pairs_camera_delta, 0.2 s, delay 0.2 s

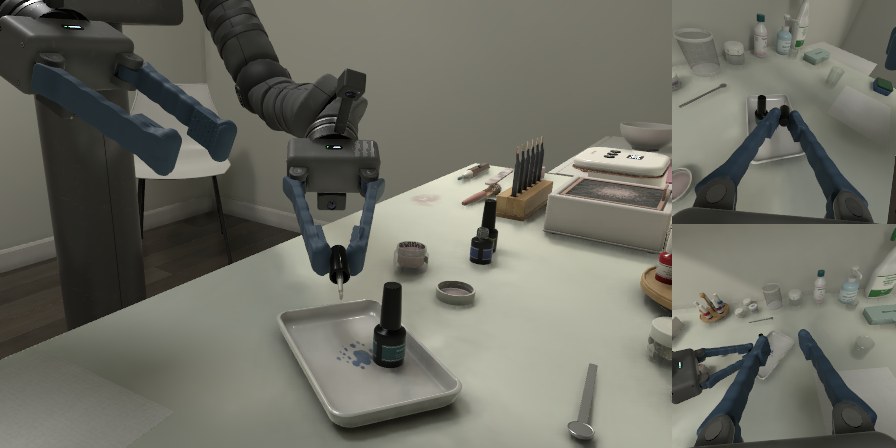R -111 -63 416, 79 55 -28, -47 26 -84, 46. L 2 28 504, 4 66 -75, -100 -1 -6, 12. Camera 264, 2 -95 -31

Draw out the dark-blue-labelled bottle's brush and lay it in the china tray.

R: position x=+0 y=+0 z=+0 rotation rx=-0.1 ry=+0.0 rz=-0.1 | L: position x=-3 y=+32 z=+3 rotation rx=-3.0 ry=-2.6 rz=-1.8 grip=-12
